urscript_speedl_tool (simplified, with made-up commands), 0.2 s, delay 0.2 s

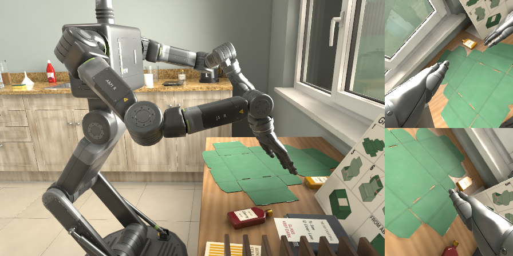R 200 372 740, -30 95 -10, 89 31 33, 29, tips 55 104 74, 27 143 97, 4 153 102, -18 145 97, -40 121 88. L 185 238 1034, -18 98 3, -97 -18 19, 30, tips 56 -104 75, 27 -143 97, 5 -154 102, -18 -145 97, -40 -121 88. Base. Camera 1216, -1 29 96, 100 3 0

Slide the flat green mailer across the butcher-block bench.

right: speedl(in_tool([-0.004, 0.032, 0.035, 0.00, 0.00, 0.00]), a=5)
right: rq_move(177)
right: set_thumb([0.000, 0.000, 0.000])
right: set_index([0.000, 0.000, 0.000])
right: set_middle([0.000, 0.000, 0.000])
right: set_ring([0.000, 0.000, 0.000])
right: set_little([0.000, 0.000, 0.000])
left: speedl(in_tool([-0.140, -0.031, 0.147, -0.15, -0.01, 0.01]), a=5)
left: rq_move(176)
left: set_thumb([0.000, 0.000, 0.000])
left: set_index([0.000, 0.000, 0.000])
left: set_middle([0.000, 0.000, 0.000])
left: set_ring([0.000, 0.000, 0.000])
left: set_little([0.000, 0.000, 0.000])
set_base([0.000, 0.000, 0.00])
